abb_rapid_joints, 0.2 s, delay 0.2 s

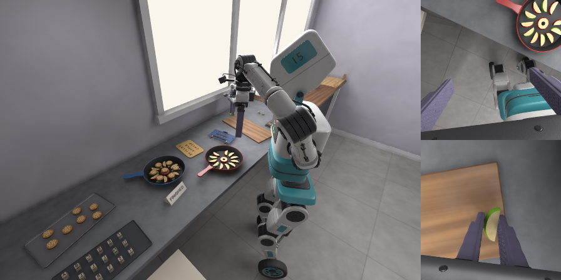R joints 65 76 -61 52 -97 90 -54, 400 -685 923, 0 0 -100, 48 -88 0, 22. L joints 154 35 -108 95 143 -107 60, 325 164 1294, 0 0 -100, 0 -100 0, 128. Torso joints 391. Base. Camera 328 895 1718, 14 -81 -57, -99 -17 0
T_ROB_R: MoveAbsJ [64.8,76.1,-60.9,52.0,-97.2,89.8,-54.2], vmax, fine, tool0;
T_ROB_R: g_MoveTo 22.1;
T_ROB_L: MoveAbsJ [153.9,34.6,-107.9,94.7,143.0,-106.8,59.7], vmax, fine, tool0;
T_ROB_L: g_MoveTo 128.0;
Set_torso [390.6];
Set_base [0.0,0.0,0.0];

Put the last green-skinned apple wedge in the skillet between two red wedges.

T_ROB_R: MoveAbsJ [65.7,76.1,-60.6,52.0,-97.8,90.9,-54.2], vmax, fine, tool0;
T_ROB_R: g_MoveTo 19.1;
Set_base [-0.2,0.0,0.0];
